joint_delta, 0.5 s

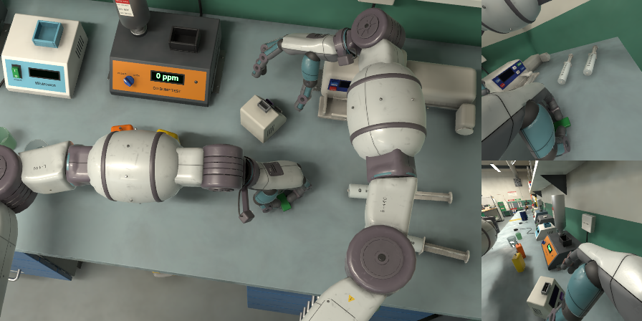R joints -46 143 83 46 145 -86 -33, 889 -254 120, -47 34 -81, 58 81 0, 99, tips 21 -2 153, 30 117 155, 5 118 154. L joints 122 11 -84 96 74 -60 36, 665 -297 2, -15 -10 -98, -57 82 0, 5, tips 25 -39 133, 27 -74 135, 9 -56 79. Torso joints 281. Camera 267 -279 1312, 34 7 -94, 15 -99 -2

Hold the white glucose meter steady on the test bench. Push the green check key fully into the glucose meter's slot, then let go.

R500499500503500504501499t500500500i500499500 L498500499499499501500495t501496498i500504498m500500500
